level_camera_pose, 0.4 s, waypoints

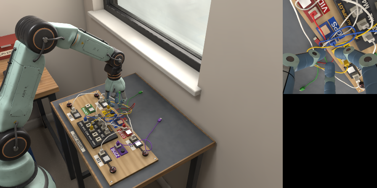R -118 804 972, 0 100 -1, -87 0 49, 18, tips 0 -17 147, 15 8 147, -15 9 147. Base. Camera 934, 0 61 79, 100 0 0
R471701493500600499413500549018t500500500i500500500m500500500 B500500500

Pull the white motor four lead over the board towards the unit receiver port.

R469705518500600500442500582018t500499500
